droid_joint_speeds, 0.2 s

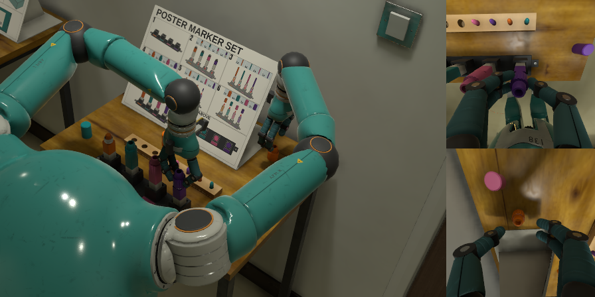R joints 109 45 -66 58 88 -90 -133, 665 -153 76, 2 7 -100, -98 17 -1, 52, tips 0 -35 145, 12 34 146, -12 34 147. L joints 123 36 -74 113 -82 89 0, 371 -40 122, 0 0 -100, -24 -97 0, 20, tips 0 19 145, 12 -18 147, -12 -19 146. Torso joints 359. Base. Camera -436 -502 1069, 67 30 -67, 47 -88 7

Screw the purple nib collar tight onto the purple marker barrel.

[0.00, 0.00, 0.00, 0.00, 0.00, 0.00, 0.00, 0.59, 0.000, 0.000, 0.000, 0.000, 0.000, 0.000, 0.000, 0.000, 0.000, -0.10, -0.02, 0.11, 0.03, -0.08, 0.10, -2.02, 0.96, 0.000, 0.000, 0.000, 0.000, 0.000, 0.000, 0.000, 0.000, 0.000, -0.001, 0.000, 0.000, 0.00]
